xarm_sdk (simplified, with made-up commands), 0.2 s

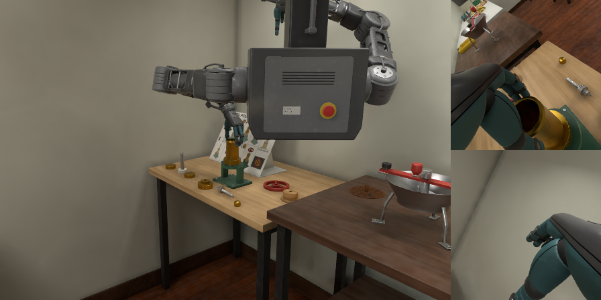R 517 15 694, 52 1 -85, 84 -19 51, 96, tips 15 -12 123, 21 106 124, 4 106 125, -13 107 122. L 454 209 196, 1 0 -100, 84 55 1, 67, tips 15 -6 124, 24 -87 125, 6 -88 126, -10 -40 66. Base. Camera -1128 221 564, 97 1 -25, 1 -100 0
right.set_servo_cartesian([517.1, 14.5, 693.9, 149.2, -6.1, 80.9])
right.set_gripper_position(850)
right.move_thumb(15.0, -12.1, 123.1)
right.move_index(21.1, 105.7, 124.2)
right.move_middle(3.9, 106.3, 125.3)
right.move_ring(-12.5, 106.7, 121.6)
left.set_servo_cartesian([454.2, 208.9, 195.6, 179.6, 0.2, 123.1])
left.set_gripper_position(591)
left.move_thumb(15.0, -5.8, 124.5)
left.move_index(24.1, -87.2, 125.0)
left.move_middle(6.4, -87.9, 125.5)
left.move_ring(-10.0, -40.5, 65.7)
base.move(0.0, 0.0, 0.0)

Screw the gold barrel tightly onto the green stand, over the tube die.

right.set_servo_cartesian([517.2, 14.4, 693.9, 149.2, -6.0, 80.9])
right.move_thumb(14.9, -12.0, 123.1)
right.move_index(21.1, 105.6, 124.3)
right.move_ring(-12.6, 106.7, 121.6)
left.set_servo_cartesian([454.3, 209.1, 195.6, 180.1, 0.5, 149.7])
left.move_thumb(15.0, -5.6, 124.5)
left.move_index(24.1, -87.9, 125.0)
left.move_middle(6.5, -88.6, 125.5)
left.move_ring(-10.0, -40.4, 65.2)
